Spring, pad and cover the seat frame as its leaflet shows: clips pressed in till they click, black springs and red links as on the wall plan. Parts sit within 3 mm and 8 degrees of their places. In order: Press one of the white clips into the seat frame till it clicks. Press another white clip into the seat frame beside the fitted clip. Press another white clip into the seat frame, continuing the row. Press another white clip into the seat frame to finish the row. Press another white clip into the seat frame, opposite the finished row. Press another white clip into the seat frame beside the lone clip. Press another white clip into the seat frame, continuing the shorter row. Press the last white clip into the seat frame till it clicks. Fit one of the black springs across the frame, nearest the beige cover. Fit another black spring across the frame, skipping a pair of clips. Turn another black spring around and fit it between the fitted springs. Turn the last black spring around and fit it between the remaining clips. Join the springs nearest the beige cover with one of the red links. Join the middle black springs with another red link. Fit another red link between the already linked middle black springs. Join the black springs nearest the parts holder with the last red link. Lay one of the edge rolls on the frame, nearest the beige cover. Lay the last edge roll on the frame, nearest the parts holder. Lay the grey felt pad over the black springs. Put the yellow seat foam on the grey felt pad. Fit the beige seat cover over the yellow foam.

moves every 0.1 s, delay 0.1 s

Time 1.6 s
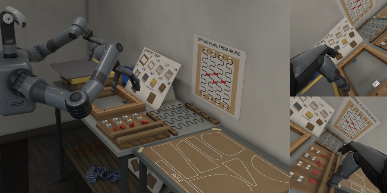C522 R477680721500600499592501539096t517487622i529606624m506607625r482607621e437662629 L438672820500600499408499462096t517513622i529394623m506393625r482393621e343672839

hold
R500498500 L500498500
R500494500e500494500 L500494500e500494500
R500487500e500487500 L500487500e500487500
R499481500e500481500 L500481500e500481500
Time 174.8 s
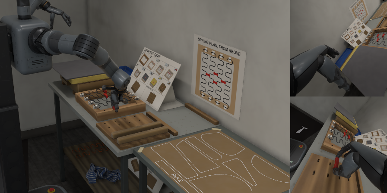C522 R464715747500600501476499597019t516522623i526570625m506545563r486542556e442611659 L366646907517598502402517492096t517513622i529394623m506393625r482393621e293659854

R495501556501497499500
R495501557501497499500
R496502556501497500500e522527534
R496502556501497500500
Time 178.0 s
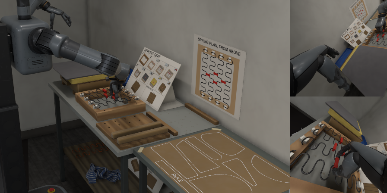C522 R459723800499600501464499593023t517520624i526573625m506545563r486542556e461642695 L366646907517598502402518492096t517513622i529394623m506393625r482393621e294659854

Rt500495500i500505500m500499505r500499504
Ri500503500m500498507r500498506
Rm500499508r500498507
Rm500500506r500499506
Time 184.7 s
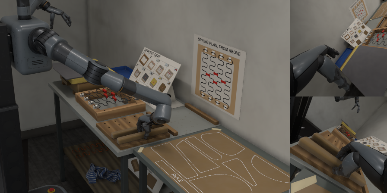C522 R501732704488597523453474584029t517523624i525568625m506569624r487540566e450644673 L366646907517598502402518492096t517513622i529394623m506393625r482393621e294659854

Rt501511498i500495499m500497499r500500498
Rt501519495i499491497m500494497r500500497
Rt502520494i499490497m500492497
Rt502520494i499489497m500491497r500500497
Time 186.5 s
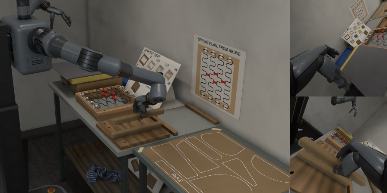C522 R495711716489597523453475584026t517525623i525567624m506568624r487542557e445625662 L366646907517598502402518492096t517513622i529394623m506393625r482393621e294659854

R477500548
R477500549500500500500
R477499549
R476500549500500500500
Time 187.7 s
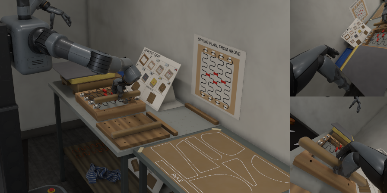C522 R464711780488597522452475584026t517525623i525567624m506568624r487542557e455633676 L366646907517598502402517492096t517513622i529394623m506393625r482393621e294659854

R476500549
R476500549
R477500548500500499500
R477500549e509506542
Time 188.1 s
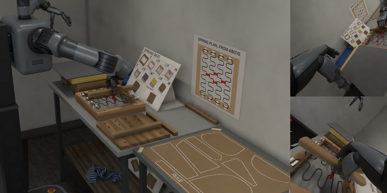C522 R453711801488597521452476584026t517525623i525567624m506568624r487542557e460637690 L366646907517598502402517492096t517513622i529394623m506393625r482393621e294659854

R477500549e507504544
R477499549
R478500548
R479500546
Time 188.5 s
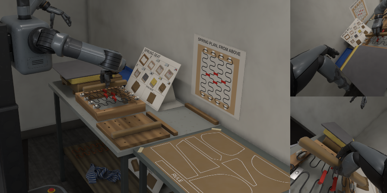C522 R441711825488597521452476584026t517525623i525567624m506568624r487542557e463641714 L366646907517598502402517492096t517513622i529394623m506393625r482393621e294659854

R479501545500500499500e494505544
R482506539
R487512530
R493517517
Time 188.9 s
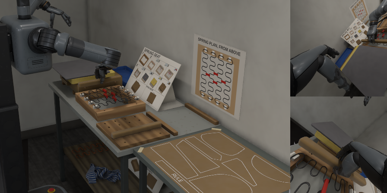C522 R432713843488597520451476584026t517525623i525567624m506568624r487542557e459645731 L366646907517598502402517492096t517513622i529394623m506393625r482393621e293659854

R498518506
R500512500
hold
hold
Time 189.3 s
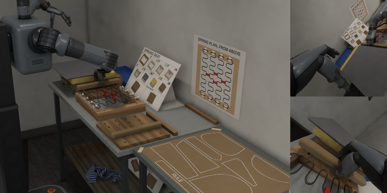C522 R431718846488597521451476584026t517525623i525567624m506568624r487542557e457647733 L366646907517598502402517492096t517513622i529394623m506393625r482393621e293659854

hold
R501503500500501500500
R501506500
R500506499500501500500
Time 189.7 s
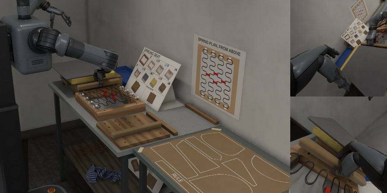C522 R431719846489597521452476584026t517525623i525567624m506568624r487542557e457648733 L366646907517598502402518492096t517513622i529394623m506393625r482393621e294659854

R500505499
R500505500
R500504500
hold
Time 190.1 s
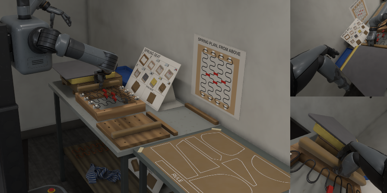C522 R431721846489597521453476585026t517525623i525567624m506568624r487542557e456649733 L366646907517598502402518492096t517513622i529394623m506393625r482393621e294659854

hold
hold
R500503500
R500506500
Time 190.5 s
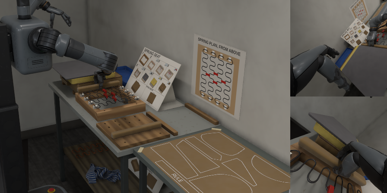C522 R431722846489597521452476585026t517525623i525567624m506568624r487542557e456649733 L366646907517598502402518492096t517513622i529394623m506393625r482393621e294659854

R500506500
R501504500
R501502500
hold
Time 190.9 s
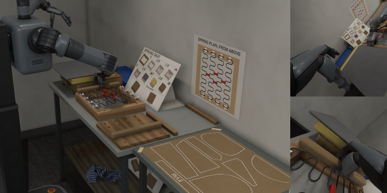C522 R431724846489597521453476585026t517525623i525567624m506568624r487542557e455651734 L366646907517598502402518492096t517513622i529394623m506393625r482393621e294659854

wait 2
R500501500t501510498i500495499m500496499
R500500500t499500500i500499500m500499500
Rt500499500i500501500m500501500
R501499500t500499500i500502500m500502500
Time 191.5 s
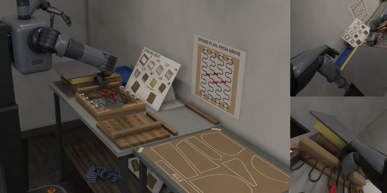C522 R431724846489597521453476585028t517524624i525568625m506568624r487542557e455651734 L366646907517598502402518492096t517513622i529394623m506393625r482393621e294659854

R501490498t500499500i500502500m500502500
R503481495t500498500i500503500m500503500e509487494
R508479484t500496500i500503500m500504500
R514482470i500503500m500502500r500499502
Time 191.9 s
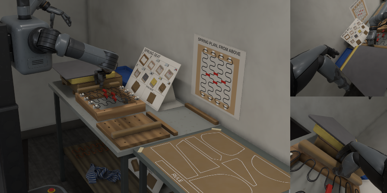C522 R433718843489597521452476585034t517522624i526572625m506572624r487542557e459646730 L366646908517598502402518492096t517513622i529394623m506393625r482393621e294659854

R519489459t500498500i500502500m500501500r500499505
R521496453500499501500m500501500r500499505
R522500452i500501500r500499506
R522500452r500499505e501492457
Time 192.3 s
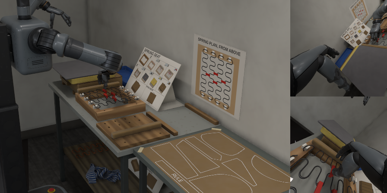C522 R440715827489597522452476584038t517520624i526573625m506574624r487541562e462643716 L366646907517598502402518492096t517513622i529394623m506393625r482393621e294659854

R522501452r500500504e499490458
R522501452e496491459
R523500451500500501500e493492460
R522500451e491492462
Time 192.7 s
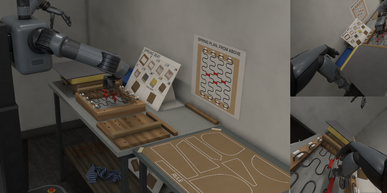C522 R452715804489597522452476585038t517520624i526574625m506574624r487540566e461639693 L366646907517598502402518492096t517513622i529394623m506393625r482393621e294659854

R522500451e489492464
R523500452500499501500e488492467
R523500452e488491471
R523501452e488490474
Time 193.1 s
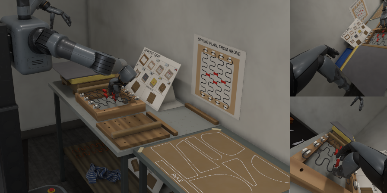C522 R460715785489597522452475584038t517520624i526574625m506574624r487540566e457636681 L366646907517598502402518492096t517513622i529394623m506393625r482393621e294659854

R523500452500500501500e488491477
R523500453e488490479
R523500452e489490482
R523500452500500500500e491490486
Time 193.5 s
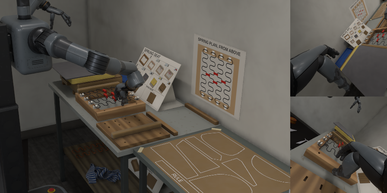C522 R471715764488597522452475584038t517519624i526574625m506574624r487540566e452631670 L366646907517598502402518492096t517513622i529394623m506393625r482393621e294659854

R523500453
R523500453
R522500452500500501500
R522500452
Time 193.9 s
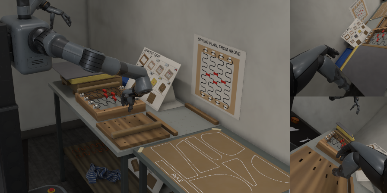C522 R482715741488597523452475584038t517519624i526574625m506574624r487540566e447627663 L366646907517598502402518492096t517513622i529394623m506393625r482393621e293659853

R522500454
R521500456500500500500e498499498
R517505463e501502501
R514511471
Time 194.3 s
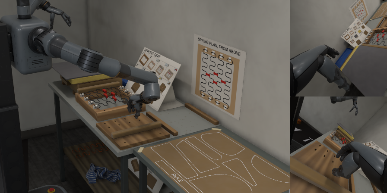C522 R490715724488597523453474584038t517519624i526574625m506574624r487540566e446626662 L366646907517598502402518492096t517513622i529394623m506393625r482393621e294659853

R508516484
R504517493
R501512498500500500500
hold
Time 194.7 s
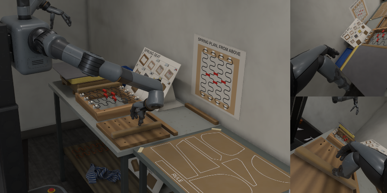C522 R493722718488597523453474584038t517519624i526574625m506574624r487540566e447631664 L366646907517598502402517492096t517513622i529394623m506393625r482393621e294659854

hold
hold
hold
R500507500
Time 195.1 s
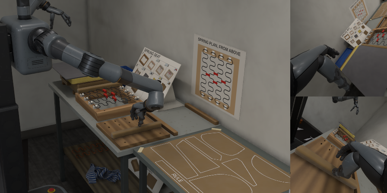C522 R493722718488597523452474584038t517519624i526574625m506574624r487540566e447632664 L366646907517598502402518492096t517513622i529394623m506393625r482393621e294659854

R500515500
R499518500
R499518500
R500515501
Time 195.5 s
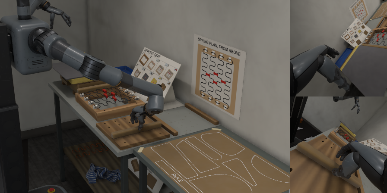C522 R493728718488597523453474584038t517519624i526574625m506574624r487540566e447636666 L366646907517598502402518492096t517513622i529394623m506393625r482393621e294659854

R500510500
R500506500
hold
R500501500
